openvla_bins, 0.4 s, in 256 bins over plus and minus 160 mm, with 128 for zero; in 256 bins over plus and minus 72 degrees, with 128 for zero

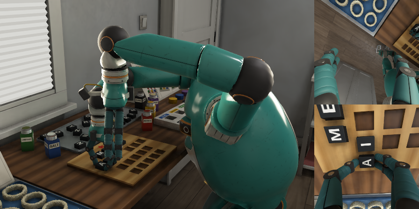R -189 201 1161, -2 95 32, 87 17 -46, 36, tips 0 -27 146, 12 26 147, -12 26 147. L -98 84 821, -2 95 33, -2 -33 95, 126, tips 0 75 145, 12 -74 147, -12 -74 147. Base. Camera 606, 2 -95 -32

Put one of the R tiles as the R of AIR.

128 127 128 128 128 128 84 128 127 128 128 128 128 128 128 128 128 128 128 128 128 128 255 128 128 128 128 128 128 128 128 128 128 128 128
